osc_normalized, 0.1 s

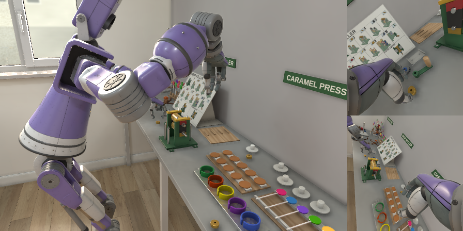R 422 -349 394, 1 0 -100, 76 64 0, 37, tips 15 21 124, 23 73 125, 6 73 125, -10 40 66. L 443 336 51, 1 0 -100, -99 11 -1, 42, tips 15 -19 124, 24 -75 125, 6 -76 125, -10 -40 66. Base. Camera 29 -1044 592, 33 88 -35, 94 -35 1

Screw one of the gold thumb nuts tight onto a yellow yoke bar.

[0.000, 0.000, 0.000, 0.000, 0.000, 0.000, 0.22, 0.000, 0.000, 0.000, 0.000, 0.000, 0.000, 0.000, 0.000, 0.000, 0.000, 0.000, 0.000, -0.002, -0.001, -0.054, 0.000, 0.000, 0.000, 0.13, 0.000, 0.000, 0.000, 0.000, 0.000, 0.000, 0.000, 0.000, 0.000, 0.000, 0.000, 0.000, 0.000, 0.000, 0.000]
